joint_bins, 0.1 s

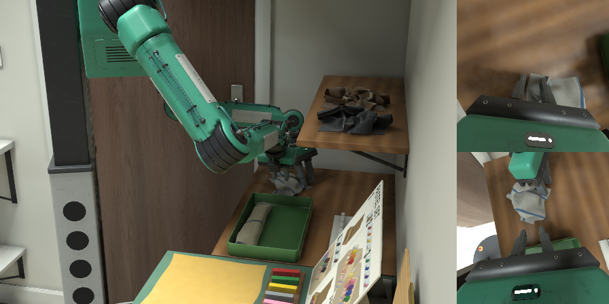R joints 33 31 -73 96 42 -48 -1, 501 -32 890, 24 47 -85, 89 -45 0, 27. L joints 18 -6 -11 67 11 -71 -43, 615 70 822, 20 -26 -94, -80 -60 -1, 30. Torso joints 881. Base. Camera 113 -1744 1629, 12 93 -35, 99 -13 -1

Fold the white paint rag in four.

128 128 128 128 128 128 128 64 128 128 128 126 128 130 128 70 128 128 128 128
